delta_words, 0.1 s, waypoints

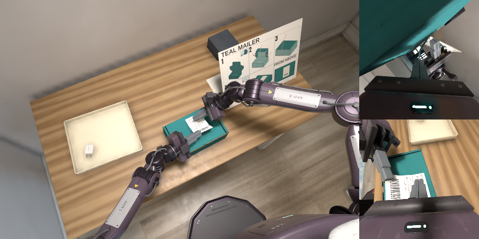R 74 912 378, -67 71 -21, -30 0 95, 0. L 77 893 300, 78 20 60, -36 -64 68, 0. Base. Camera 1025, 0 93 38, 100 0 0

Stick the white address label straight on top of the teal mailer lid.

R down 15 near 1 tipaway 0 open 5 L right 0 B500499501
